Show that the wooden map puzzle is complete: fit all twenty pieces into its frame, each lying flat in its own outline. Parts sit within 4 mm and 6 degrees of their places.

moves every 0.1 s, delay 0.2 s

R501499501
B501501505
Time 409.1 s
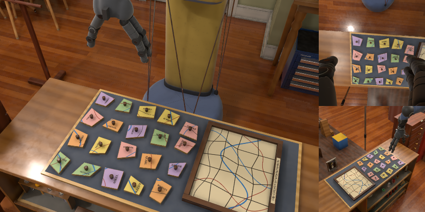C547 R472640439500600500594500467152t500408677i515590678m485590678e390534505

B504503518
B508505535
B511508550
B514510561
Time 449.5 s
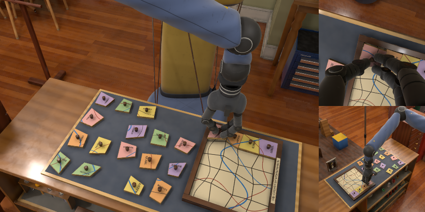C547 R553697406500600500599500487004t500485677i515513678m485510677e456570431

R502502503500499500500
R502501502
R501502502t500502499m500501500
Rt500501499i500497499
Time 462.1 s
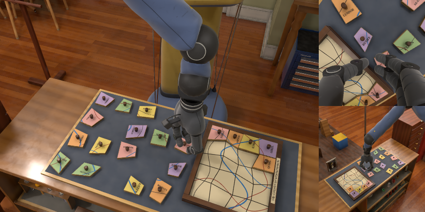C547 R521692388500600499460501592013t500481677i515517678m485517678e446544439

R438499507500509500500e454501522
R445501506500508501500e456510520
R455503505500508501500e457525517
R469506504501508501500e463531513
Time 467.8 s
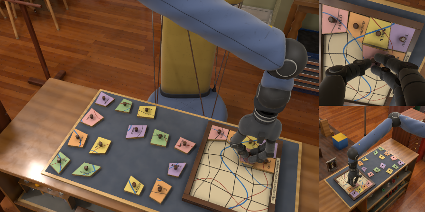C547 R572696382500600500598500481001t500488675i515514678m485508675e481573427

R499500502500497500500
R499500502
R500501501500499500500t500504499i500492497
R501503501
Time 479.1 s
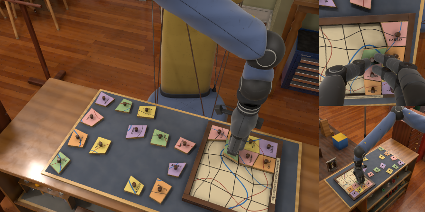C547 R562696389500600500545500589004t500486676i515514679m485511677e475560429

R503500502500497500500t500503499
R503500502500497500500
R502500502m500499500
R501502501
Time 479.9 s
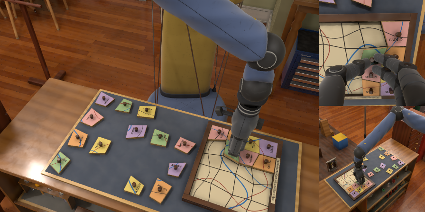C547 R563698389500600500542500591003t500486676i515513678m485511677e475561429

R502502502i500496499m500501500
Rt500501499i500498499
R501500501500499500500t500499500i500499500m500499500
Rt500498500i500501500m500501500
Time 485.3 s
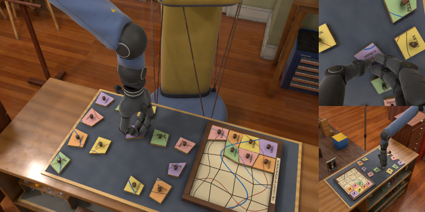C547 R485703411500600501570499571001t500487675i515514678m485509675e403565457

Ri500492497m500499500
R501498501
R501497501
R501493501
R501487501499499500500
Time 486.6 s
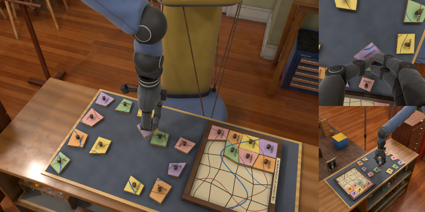C547 R498691408500600500514500599001t500487675i515513678m485507675e412555453

R537499493499455500500t500505499i500493498m500501501e537492483
R537498492499455499500e537492485
R538498492500455499500e537492486
R537498491500456500500t500504498e537492487
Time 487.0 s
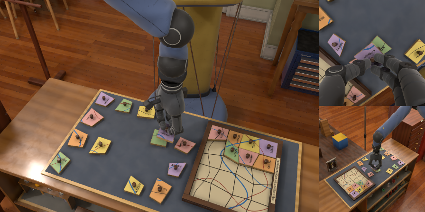C547 R513691404499600500451499587001t500487676i515514678m485508676e428550445

R538499492500455500500t500503499i500494498m500501500e539491488
R537499492499455499500t500502499m500502500e537496489
R538498492499455499500t500501500i500495499m500502501e530507489
R537500491500456499500e531509489
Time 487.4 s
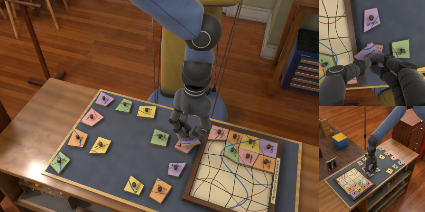C547 R529691399499600501408499540001t500487676i515514678m485509676e445546439

R536505492500456500500
R532508493499457500500i500496498m500501500
R521510497499465499500t500501499e518513493
R508509499500476499500i500497498m500502500e501518495
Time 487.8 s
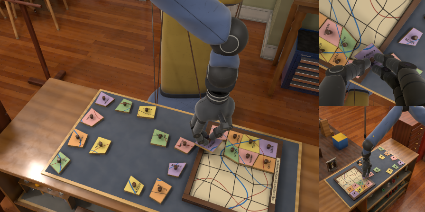C547 R544693395499600501403499476003t500486677i515513679m485511677e460546435

R499507501500488499500e496514497
R500501501t500502499i500497499m500500501e499506499
R502499502499499500500t500505498i500495498m500498499e500504499
Rt500506498i500494498m500496499e501503499
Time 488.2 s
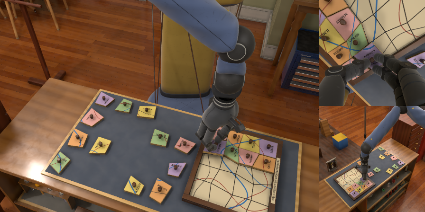C547 R547696395500600501414500449005t500485676i515513678m485512677e464550433

hold
Rt500504499
Rm500500499
R500499501t500503499i500494498m500501500
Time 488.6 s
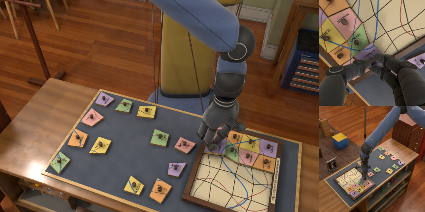C547 R547696395500600500415500448002t500487676i515514678m485509677e464550433

R499499501t500502499i500495498
Rm500502501
hold
hold
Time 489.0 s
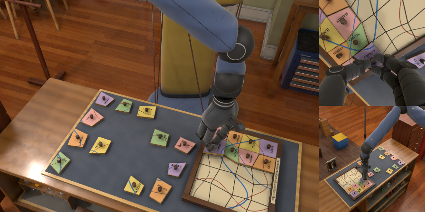C547 R547696395500600500414500448002t500487676i515514678m485509676e464550433

R501498499500498500500
R501498498500497500500
R501499498
R501501500t500503499
R501503501
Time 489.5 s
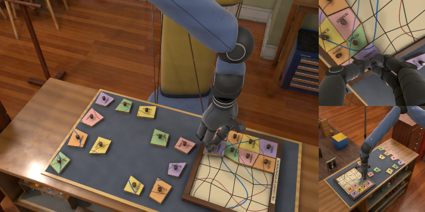C547 R547696394500600500416500446003t500486676i515513678m485510677e464550433

R501505502
R503504507
R505503512
R504501510
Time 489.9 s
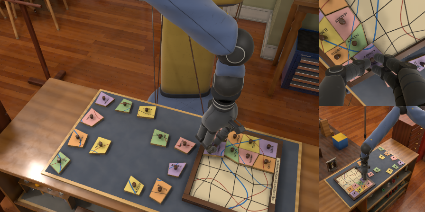C547 R547698394500600500416500446003t500486676i515513678m485510677e464551433

R502501505
hold
R501500501
hold
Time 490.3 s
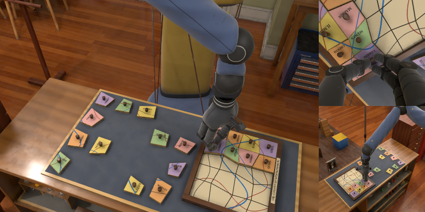C547 R548699397500600500416500446003t500486676i515513678m485510677e465552432

hold
hold
hold
hold
hold
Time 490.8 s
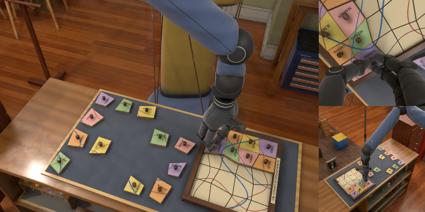C547 R548700397500600500416500446003t500486676i515513678m485510677e465552432

hold
Rt500501499i500497499
Rt500499500i500499500
Rt500498500i500502500m500502500
Rt500497500i500503500m500503500
Rt500496500i500504500m500505500
Rt500496500i500505500m500506500
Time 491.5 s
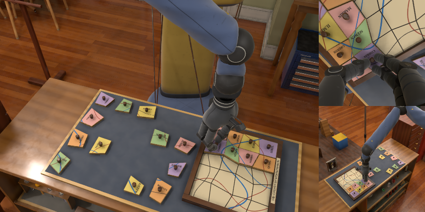C547 R548700397500600500416500446005t500485676i515514678m485511677e465552432

Rt500497500m500505501
Rt500498500i500502500m500504501
R501496501
R501491501
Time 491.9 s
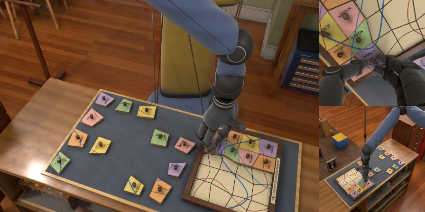C547 R548700397500600500416500446014t500481676i515519678m485517677e465552432

R497485503
R489482508
R476484516t500501500i500498499m500499500
R461490524t500504498i500495498m500497499
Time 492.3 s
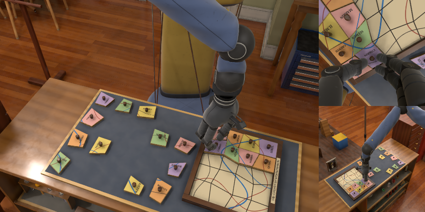C547 R548696397500600500416500446017t500480676i515519678m485518678e464550433

R450496530t500501500i500498499m500499500
R447498532t500504499i500497499m500497499e451492518
R449498532t500506498i500495499m500496499e454494519
R450498532t500507497m500495498e452497521
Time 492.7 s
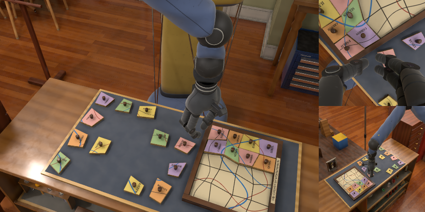C547 R533692406500600499416500446012t500482675i515516677m485517677e448546438

R449499532t500498501i500501501m500501501e450499523
R448499532t500495503i500504502m500503502
R448499531
R448499531
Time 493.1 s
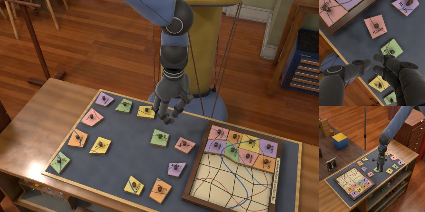C547 R511692419501600499416500446003t500487674i515513676m485513676e427543448

R449499532i500501500m500501500e452501534
R449499532e453501537
R454500529e452512538
R462503524e452529535
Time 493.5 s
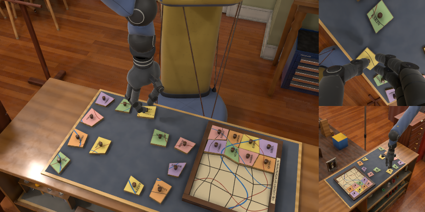C547 R489692433501600499416500446012t500482677i515517678m485517678e405543461

R473506517e461534527
R484507510e476528516
R493506505e489518507
hold
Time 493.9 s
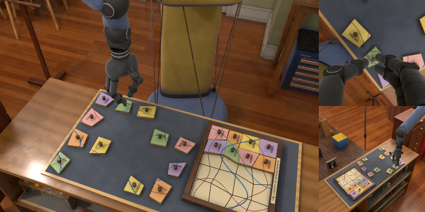C547 R472694443501600500416501446013t500482677i515517678m485517678e386552476

R501499501500499501500
hold
hold
R501504502e498510500
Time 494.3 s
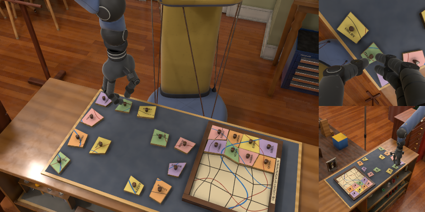C547 R470696444500600500416500445013t500482677i515517678m485517678e384556478

R501510503e496518500
R501514502e493525501
R501513501e493528502
R501510501e493525503
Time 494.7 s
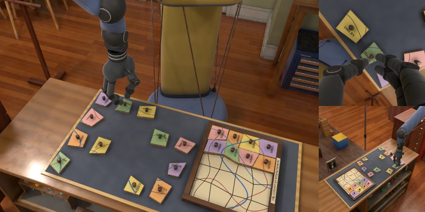C547 R470698444500600500416500445013t500482677i515517678m485517678e383559477

R501506502t500505500i500496500m500496500e495519503
R501502502t500503499i500498499m500498499e496509503
Rt500506498i500496499m500496499e497505503
Rt500509497i500493498m500493498
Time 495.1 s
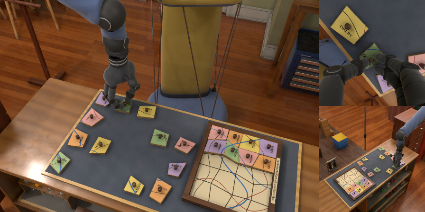C547 R470703444500600500416500445012t500482677i515516678m485517678e381568477

Rt500509497i500492498m500493498
hold
Ri500492497m500497499
Ri500493498
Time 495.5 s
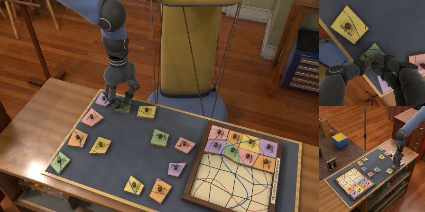C547 R470703444500600500416500445002t500487676i515514678m485510676e381568478

Rt500505498i500494498
Rm500501500
R501498500t500504499m500501501
Ri500495499m500502501
R501497501i500494498
R501493502t500503498i500495498
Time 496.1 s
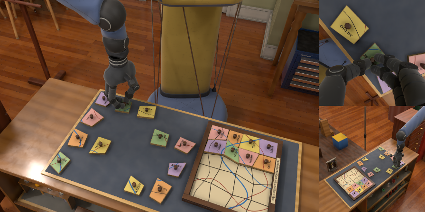C547 R470703444500600500416500445001t500487676i515514678m485508676e381568478

R501487501500501500500t500502499m500501500
R504477499500504500500t500501499i500496498m500502500
R510471495500507501500
R526475484500512501500t500503499i500495498m500501500
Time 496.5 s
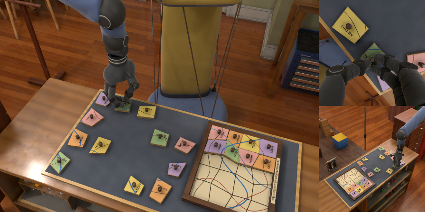C547 R470700444500600500416500446002t500487676i515514678m485509676e380567479

R543485472500517500500t500505498i500494498m500499500e536488464
R554493465500519500500t500506498i500493498m500497500
R558497463500519500500
R558498464500519500500
